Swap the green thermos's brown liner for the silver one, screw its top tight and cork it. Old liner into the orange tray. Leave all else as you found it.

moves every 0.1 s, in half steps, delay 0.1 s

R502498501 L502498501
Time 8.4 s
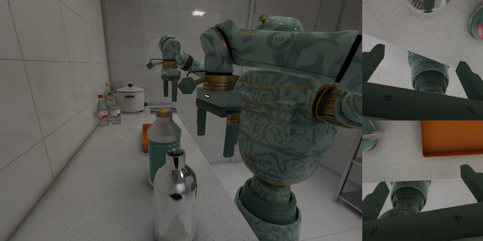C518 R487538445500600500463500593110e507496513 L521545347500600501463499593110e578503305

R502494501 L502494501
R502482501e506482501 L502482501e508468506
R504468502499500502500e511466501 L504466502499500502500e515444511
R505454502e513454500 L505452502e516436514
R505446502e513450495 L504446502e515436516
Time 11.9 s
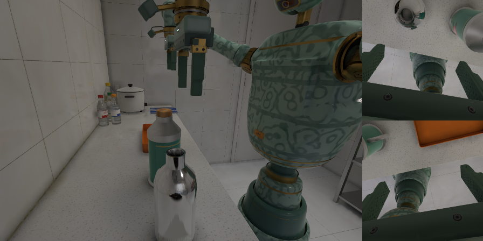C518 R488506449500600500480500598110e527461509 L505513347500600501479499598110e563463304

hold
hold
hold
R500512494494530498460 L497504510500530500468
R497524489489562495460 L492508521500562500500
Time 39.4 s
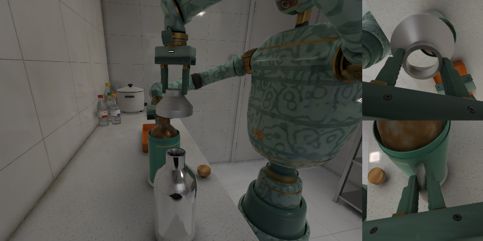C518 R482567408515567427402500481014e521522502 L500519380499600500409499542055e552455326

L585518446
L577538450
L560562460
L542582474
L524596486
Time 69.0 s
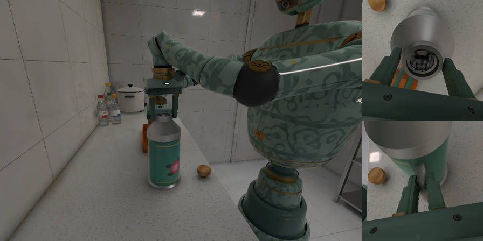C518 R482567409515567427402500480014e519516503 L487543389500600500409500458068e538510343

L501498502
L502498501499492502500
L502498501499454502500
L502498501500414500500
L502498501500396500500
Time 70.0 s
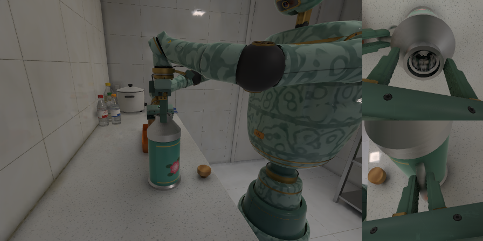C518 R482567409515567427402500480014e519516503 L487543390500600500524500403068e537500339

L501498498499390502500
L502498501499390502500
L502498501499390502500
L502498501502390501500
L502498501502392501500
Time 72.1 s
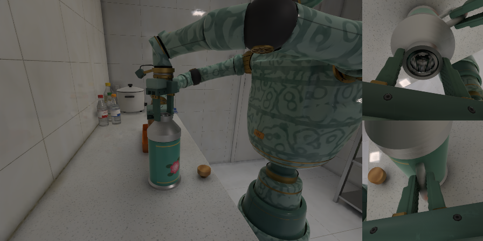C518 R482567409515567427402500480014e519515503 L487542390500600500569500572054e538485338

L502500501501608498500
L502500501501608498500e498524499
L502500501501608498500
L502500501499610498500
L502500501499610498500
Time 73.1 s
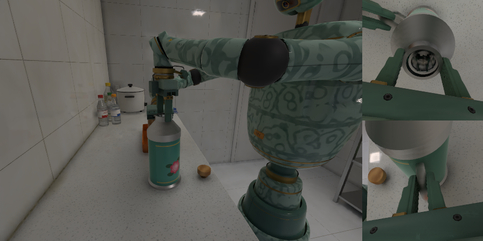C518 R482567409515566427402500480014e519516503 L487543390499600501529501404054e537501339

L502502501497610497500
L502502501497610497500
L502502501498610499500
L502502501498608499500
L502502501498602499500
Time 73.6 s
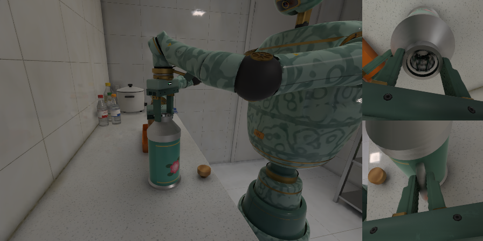C518 R482567409515566427402500480014e519516503 L487543390500600501432501427054e538508342

L501502502498566499500
hold
L505500505500512500500
hold
hold
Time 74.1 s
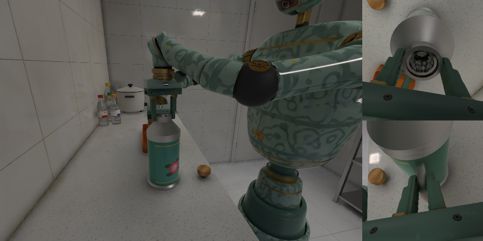C518 R482567409514566427402500482014e520516503 L486543389500600500410500456055e538509343

L505500505500504500523
hold
L503500503500504500500
hold
L502494501
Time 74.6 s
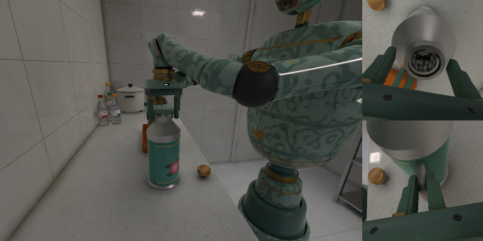C518 R482567409515567427402500481014e519516503 L487543390500600500409500458078e538510343

L504466501500502500500
L512438501500506500500
L542444507500508500500
L576466512502508501500e507464450
L598486513500508500500
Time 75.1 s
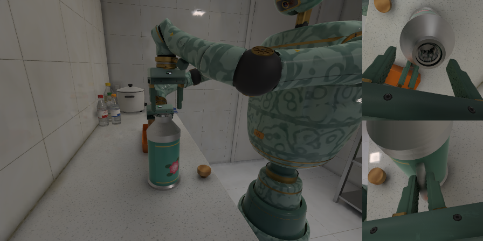C518 R482567409515567427402500481014e519515503 L493533391499600500407499462078e538501336

L606498513501508498500
L602518514501508498500
L592536512501508498500
L572562509501508496500
L550584507501510496500
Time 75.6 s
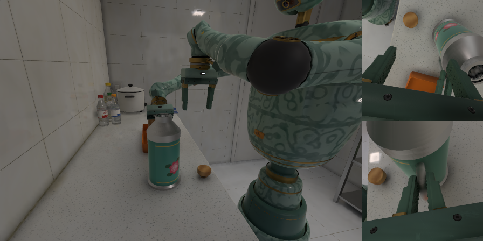C518 R482567409515567427402500481014e519515503 L519538394498600500405499470078e541504327

L530600506501510498500
L512600503500508500500e527596507
L504602501500506500500e534598511
L504602499500506500500e538594512
L504604499500508500500e546592514
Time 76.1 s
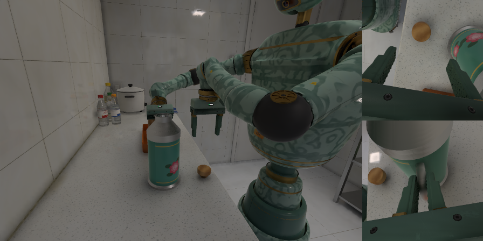C518 R482567409515567427402500481014e519515503 L523565395500600500403500477078e549530329

L502598499500508500500e547582517
L504586501500506500500e543566516
L502564501499504502500e534546513
L500534500
hold
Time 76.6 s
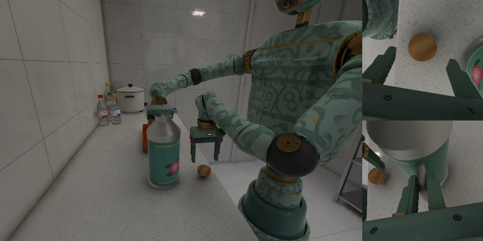C518 R482567409515567427402500481014e519515503 L524588395501600500401501483078e559545332

hold
L502498501
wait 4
L502498501
hold
hold
L502526501
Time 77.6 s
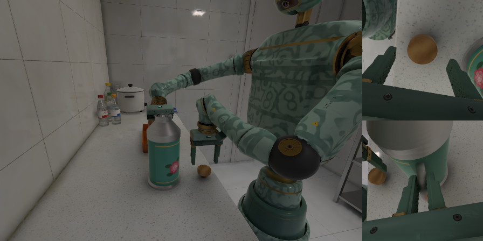C518 R482567409515567427402500481014e519515503 L524588395500600500401500483078e559545332

L504550499
L504544499
L502526501
L502512501
hold
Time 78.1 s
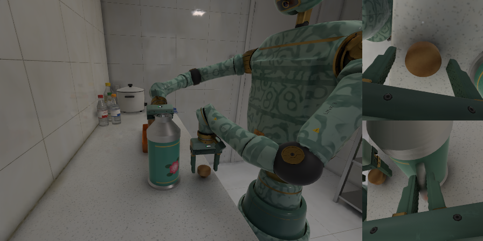C518 R482567409515567427402500481014e519515503 L524597395500600500402500483078e563550334

hold
L500498500500500500460
L500498500500500500460
L500498500500500500460
L502500501500500500490
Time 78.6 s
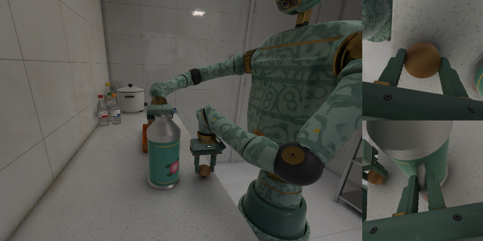C518 R482567409515567427402500481014e519515503 L524597395500600500402500483050e563550334

L502494501500500500490
L499470502500500500490
L499440502
L500416500
L500402500
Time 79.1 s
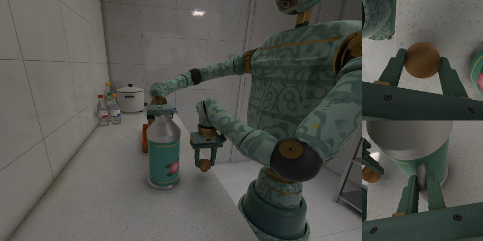C518 R482567409515567427402500481014e519515503 L524586395500600501401500483050e558544332

L500396500e452430487
L500396500
L500394500
L500394500
L500396500
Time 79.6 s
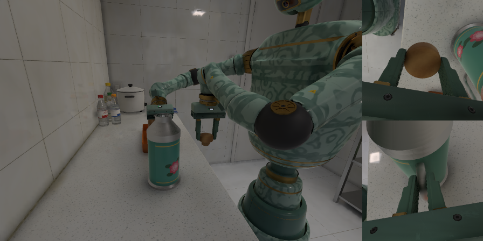C518 R482567409514567427402500481014e519515503 L524557395500600500401500483050e546521328

L498396499500500500500
L490396499
L476402498e484422504
L450418493
L428440489e492450516
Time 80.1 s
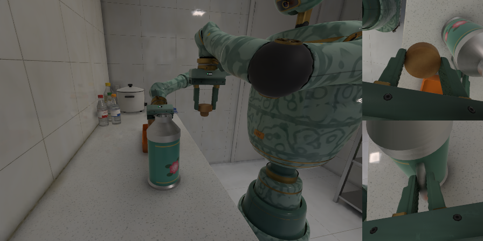C518 R482567409514567427402500481014e519516503 L518531394500600500401500483050e540499328

L410466487500500500500e492466523
L403488485
L400500486
L406506488
L433518489
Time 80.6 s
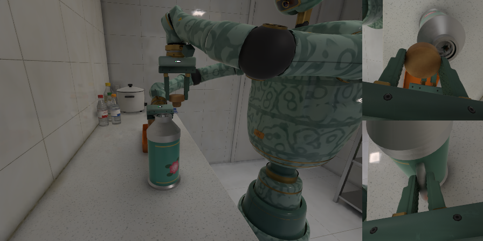C518 R482567409514567427402500481014e519515503 L492527391501600501401501483050e537495339

L465526493
L485520496
L496508499
L502502501498500499500
L502500501
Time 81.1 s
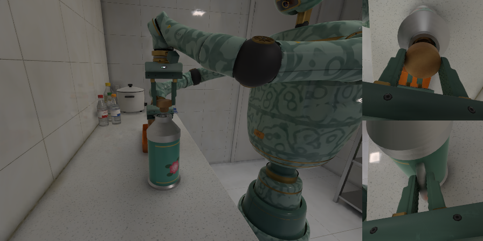C518 R482567409515567427402500481014e519515503 L487531390500600500401500483050e537499342

L502498501500500500500
L502500501
L501514498
L497526497
L499530498
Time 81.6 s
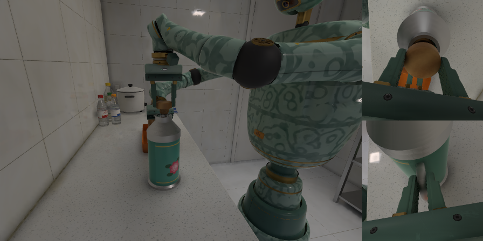C518 R482567409515567427402500481014e519515503 L486534389500600500401500483050e537501342

L502528501
L502522501
L502516499
L502508501
hold
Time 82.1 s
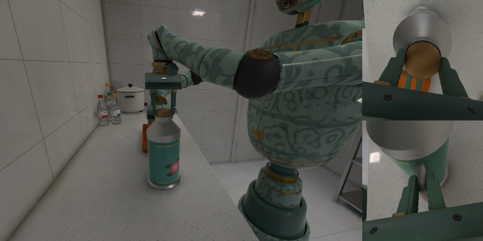C518 R482567409514567427402500481014e519515503 L486538389499600500401499483050e537505342

hold
R502498501500500500540 L502506501501500498529
hold
hold
hold
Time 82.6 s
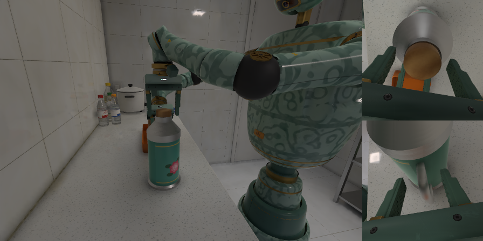C518 R482567409514567427402500481054e519515503 L486539389500600500401500483079e537505342

R499488512 L502484499
R494470531 L501458498
R492448546 L501434496
R493432552 L502422492
R492420546 L505416481
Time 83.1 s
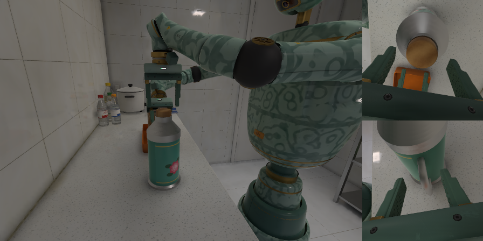C518 R480557418514567427402500481054e521510510 L486527388500600500401500483079e537496341

R493412535 L508420469
R497418526 L507430465
R500436516502498501500 L506448470
R499458510 L505466481
R499480504
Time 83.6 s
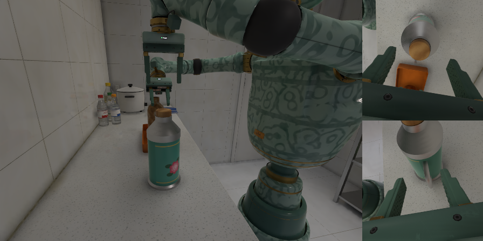C518 R479538424514567427402500481054e522501514 L488511381500600500401500483079e539483336

hold
hold
R502500501
hold
hold
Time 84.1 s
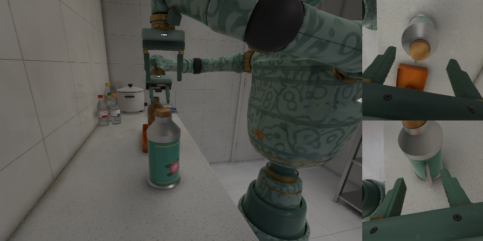C518 R479538424515567427402500480054e522501514 L488511381500600500401500483079e539483336

hold
hold
hold
hold
hold
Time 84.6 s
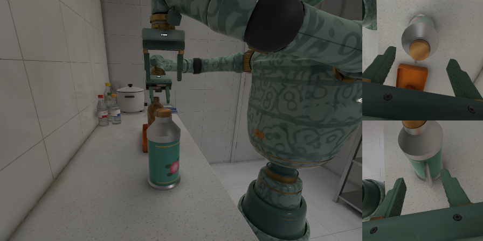C518 R479538424515567427402500480054e522501514 L488511381500600500401500483079e539483336

done
